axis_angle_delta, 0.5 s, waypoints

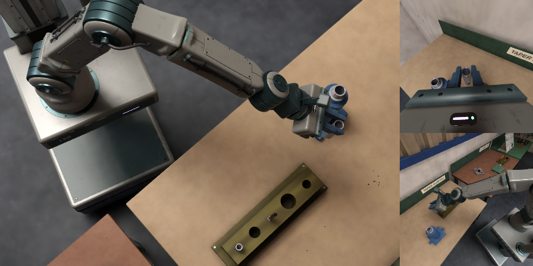R 489 550 321, 49 66 -56, 81 -59 1, 23. Camera 646 108 1478, -23 12 -97, 42 91 1

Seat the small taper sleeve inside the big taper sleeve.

position: -8.9 8.1 3.5; rotation: 0.00 0.01 1.00 32.5; gripper: 0.0
